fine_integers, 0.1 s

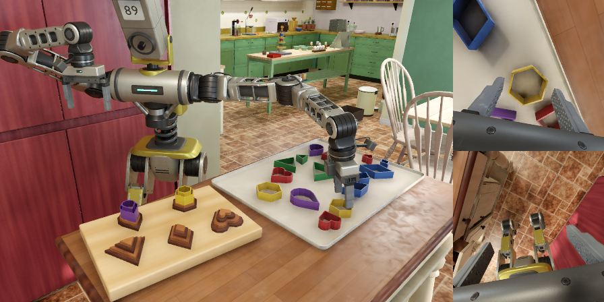R 325 -106 252, 0 0 -100, 0 -100 0, 110. L 405 660 57, -4 17 -98, 98 20 0, 72. Base. Camera 1271 460 546, -91 -13 -40, -15 99 1
32469,-10636,25233,-31408,10,-1,11000,40536,65980,5655,-18980,-23227,-1667,7155,0,0,0

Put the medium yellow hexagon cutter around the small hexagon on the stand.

32466,-10627,25232,-31410,8,1,11000,40535,65993,5361,-18984,-23231,-1672,7155,-25,1,0
